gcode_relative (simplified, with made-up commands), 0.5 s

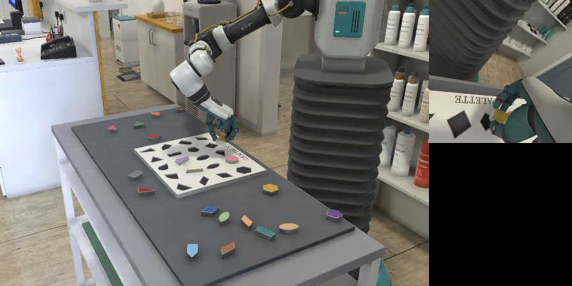R 318 -356 873, 0 0 -100, -22 98 0, 20, tips 15 29 124, 24 64 125, 6 65 125, -10 43 56, -22 42 51. Base. Camera 1567 -83 1426, -89 -21 -41, -23 97 0

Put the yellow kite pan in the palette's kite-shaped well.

G91 G1 X0.4 Y-1.9 Z-17.9 A0.1 B0.0 C-1.7 S5.8
